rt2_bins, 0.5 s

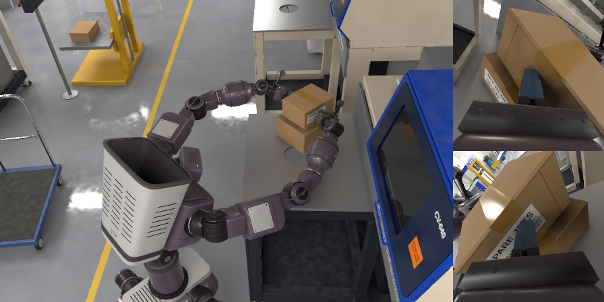R 970 -98 185, 50 82 -26, 71 -57 -41, 0. L 977 85 187, 60 -75 -28, -69 -66 30, 0. Camera -342 -1117 1500, 43 59 -68, 76 -64 -8

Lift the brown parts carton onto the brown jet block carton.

0 129 128 117 128 128 128 255 128 128 117 128 128 128 254
